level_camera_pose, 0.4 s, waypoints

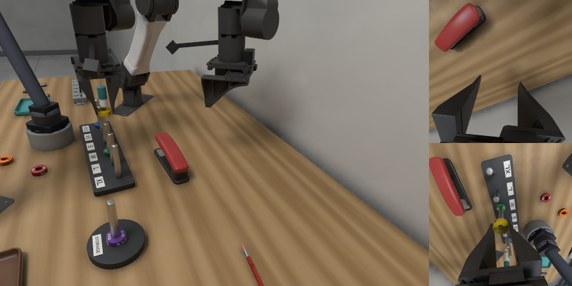R -219 240 533, -1 100 3, -88 0 -47, 29. L 11 229 618, 8 100 3, 28 -5 96, 75. Camera 372, 3 50 86, 100 -6 0
R445560383499600503412500453029 L503557405508600503528495596075

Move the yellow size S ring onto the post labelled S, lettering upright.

R439562396498600503412500453026
